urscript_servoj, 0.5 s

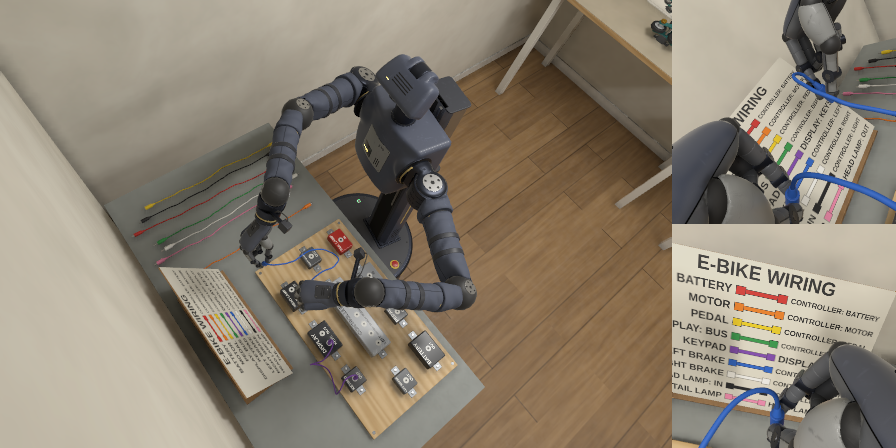R joints 110 -17 -91 40 94 -68 68, 610 233 284, -16 40 -90, 99 2 -16, 0, tips 14 39 123, 17 60 127, 6 45 63, -10 42 56, -20 38 54. L joints 92 77 -67 97 104 -64 -7, 551 364 282, 19 -18 -97, -85 47 -25, 0, tips 14 -36 124, 16 -57 126, 7 -45 63, -10 -42 56, -20 -38 54. Torso joints 641. Base. Camera 758 652 1448, -29 -34 -89, -89 44 12
servoj([1.9226, -0.2964, -1.5812, 0.6934, 1.6359, -1.1907, 1.1864]) # right
rq_move(255) # right
set_thumb([0.014, 0.039, 0.123]) # right
set_index([0.017, 0.060, 0.127]) # right
set_middle([0.006, 0.045, 0.063]) # right
set_ring([-0.010, 0.042, 0.056]) # right
set_little([-0.020, 0.038, 0.054]) # right
servoj([1.6093, 1.3398, -1.1755, 1.6865, 1.8214, -1.1148, -0.1297]) # left
rq_move(255) # left
set_thumb([0.014, -0.036, 0.124]) # left
set_index([0.016, -0.057, 0.126]) # left
set_middle([0.007, -0.045, 0.063]) # left
set_ring([-0.010, -0.042, 0.056]) # left
set_little([-0.020, -0.038, 0.054]) # left
set_torso([0.641])
set_base([0.000, 0.000, 0.0000])

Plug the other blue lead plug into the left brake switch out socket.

servoj([1.9241, -0.3019, -1.5812, 0.6897, 1.6350, -1.1915, 1.1894]) # right
rq_move(254) # right
set_thumb([0.018, 0.063, 0.112]) # right
set_index([0.020, 0.036, 0.117]) # right
set_little([-0.020, 0.038, 0.055]) # right
servoj([1.6084, 1.3448, -1.1742, 1.6861, 1.8256, -1.1158, -0.1352]) # left
set_thumb([0.018, -0.062, 0.113]) # left
set_index([0.022, -0.029, 0.111]) # left
set_ring([-0.011, -0.042, 0.056]) # left
set_little([-0.019, -0.038, 0.055]) # left
set_base([0.011, 0.001, 0.1105])
